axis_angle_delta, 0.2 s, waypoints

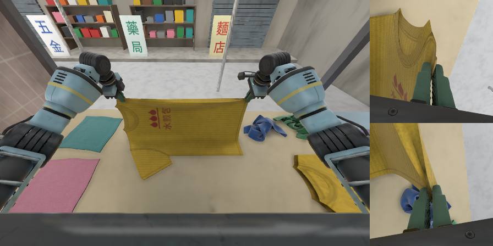R 655 -317 1063, 33 0 -94, 94 -1 33, 6. L 657 316 1062, 33 -1 -94, 94 0 33, 5. Base. Head 0 45. Camera 122 0 1425, 71 0 -71, 0 -100 0

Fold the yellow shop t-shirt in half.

right position: 0.1 0.0 0.4; rotation: -0.03 -1.00 -0.02 0.6; gripper: 0.4
left position: 0.1 0.0 0.4; rotation: 0.03 -1.00 0.01 0.5; gripper: 0.6
base: 0.0 0.0 0.0
head: 0.0 0.1
